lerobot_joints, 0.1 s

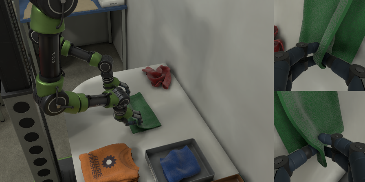R joints -21 -17 84 9 -63 22, 385 -114 50, 66 6 -75, 75 -16 65, 0, tips 0 -4 141, 12 7 144, -12 7 144. L joints -23 -17 85 9 -63 24, 384 104 52, 66 -7 -75, -75 -17 -64, 0, tips 0 3 140, 12 -7 144, -12 -5 144. Torso joints 837. Base. Camera 61 -1103 1152, 23 72 -65, 95 -30 0
{"right_j1.pos": -21.2, "right_j2.pos": -17.4, "right_j3.pos": 84.5, "right_j4.pos": 8.7, "right_j5.pos": -62.5, "right_j6.pos": 22.3, "right_grip.pos": 0, "right_thumb_x.pos": 0.0, "right_thumb_y.pos": -4.1, "right_thumb_z.pos": 140.7, "right_index_x.pos": 11.5, "right_index_y.pos": 6.6, "right_index_z.pos": 143.8, "right_middle_x.pos": -11.5, "right_middle_y.pos": 6.7, "right_middle_z.pos": 143.7, "left_j1.pos": -23.1, "left_j2.pos": -17.2, "left_j3.pos": 84.6, "left_j4.pos": 8.9, "left_j5.pos": -62.6, "left_j6.pos": 24.0, "left_grip.pos": 0, "left_thumb_x.pos": 0.0, "left_thumb_y.pos": 3.0, "left_thumb_z.pos": 140.4, "left_index_x.pos": 11.5, "left_index_y.pos": -6.8, "left_index_z.pos": 144.0, "left_middle_x.pos": -11.5, "left_middle_y.pos": -5.4, "left_middle_z.pos": 143.9, "t1.pos": 837.3, "forward.pos": 0.0, "left.pos": 0.0, "turn_left.pos": 0.0}

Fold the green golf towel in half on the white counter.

{"right_j1.pos": -19.7, "right_j2.pos": -16.3, "right_j3.pos": 89.0, "right_j4.pos": 8.9, "right_j5.pos": -70.3, "right_j6.pos": 21.8, "right_grip.pos": 0, "right_thumb_x.pos": 0.0, "right_thumb_y.pos": 15.7, "right_thumb_z.pos": 128.6, "right_index_x.pos": 11.5, "right_index_y.pos": -10.7, "right_index_z.pos": 135.1, "right_middle_x.pos": -11.5, "right_middle_y.pos": -9.3, "right_middle_z.pos": 135.3, "left_j1.pos": -20.8, "left_j2.pos": -15.7, "left_j3.pos": 88.5, "left_j4.pos": 9.3, "left_j5.pos": -69.7, "left_j6.pos": 22.7, "left_grip.pos": 0, "left_thumb_x.pos": 0.0, "left_thumb_y.pos": -15.7, "left_thumb_z.pos": 128.7, "left_index_x.pos": 11.5, "left_index_y.pos": 10.9, "left_index_z.pos": 134.6, "left_middle_x.pos": -11.5, "left_middle_y.pos": 11.0, "left_middle_z.pos": 134.7, "t1.pos": 837.4, "forward.pos": 0.0, "left.pos": 0.0, "turn_left.pos": 0.0}
